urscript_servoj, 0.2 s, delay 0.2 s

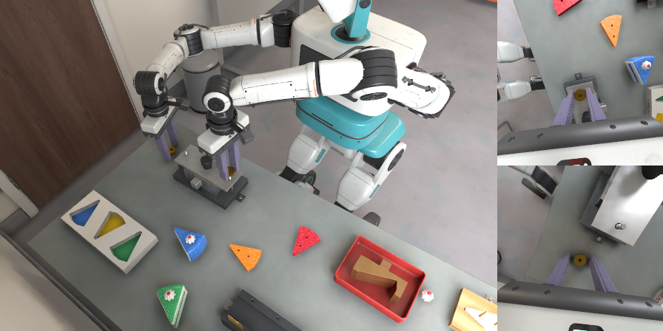R joints 83 45 -73 84 -96 102 -80, 526 -285 18, 0 0 -100, 89 46 0, 48. L joints 128 -6 -128 64 -36 77 145, 497 -30 107, 0 0 -100, 100 9 0, 28. Torso joints 213. Camera 833 434 832, -41 -47 -78, -72 70 -5
servoj([1.4554, 0.7873, -1.2714, 1.4632, -1.6756, 1.7816, -1.3980]) # right
rq_move(159) # right
servoj([2.2340, -0.1122, -2.2378, 1.1197, -0.6320, 1.3461, 2.5390]) # left
rq_move(199) # left
set_torso([0.213])

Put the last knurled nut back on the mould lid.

servoj([1.4497, 0.7884, -1.2732, 1.4649, -1.6784, 1.7761, -1.3981]) # right
rq_move(239) # right
rq_move(218) # left
